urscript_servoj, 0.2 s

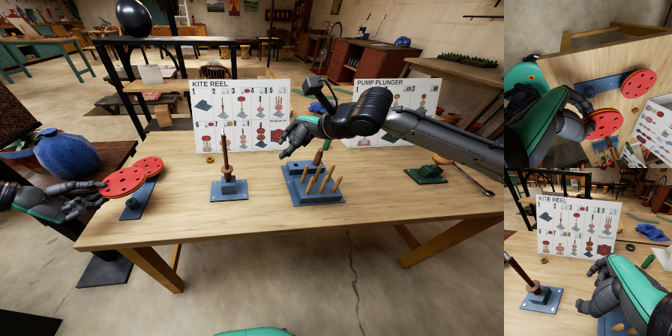R joints 81 64 -65 121 62 -59 80, 544 -130 974, 9 53 -84, 99 -17 0, 33, tips 15 14 124, 15 80 126, 7 43 74, -10 40 66, -21 40 59. L joints 30 98 -39 102 -38 50 -77, 489 354 899, 50 -86 -13, 8 -10 99, 7, tips 16 -35 124, 24 -57 124, 7 -57 124, -10 -42 56, -22 -42 51. Torso joints 196. Base. Head -5 32. Camera 169 -8 1248, 73 -7 -68, -9 -100 2
servoj([1.4134, 1.1217, -1.1280, 2.1094, 1.0834, -1.0324, 1.3936]) # right
rq_move(169) # right
set_thumb([0.015, 0.014, 0.124]) # right
set_index([0.015, 0.080, 0.126]) # right
set_middle([0.007, 0.043, 0.074]) # right
set_ring([-0.010, 0.040, 0.066]) # right
set_little([-0.021, 0.040, 0.059]) # right
servoj([0.5301, 1.7071, -0.6756, 1.7787, -0.6651, 0.8779, -1.3434]) # left
rq_move(236) # left
set_thumb([0.016, -0.035, 0.124]) # left
set_index([0.024, -0.057, 0.124]) # left
set_middle([0.007, -0.057, 0.124]) # left
set_ring([-0.010, -0.042, 0.056]) # left
set_little([-0.022, -0.042, 0.051]) # left
set_torso([0.196])
set_base([0.000, 0.000, 0.0000])
set_head([-0.0869, 0.5602])

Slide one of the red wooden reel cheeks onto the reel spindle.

set_middle([0.007, 0.044, 0.074]) # right
set_little([-0.022, 0.040, 0.058]) # right
servoj([0.5440, 1.7121, -0.5731, 1.8917, -0.7577, 0.8699, -1.1449]) # left
rq_move(255) # left
set_thumb([0.017, -0.049, 0.118]) # left
set_index([0.022, -0.051, 0.122]) # left
set_middle([0.006, -0.051, 0.121]) # left
set_ring([-0.011, -0.043, 0.056]) # left
set_base([0.000, 0.000, 0.0005])
set_head([-0.0842, 0.5581])
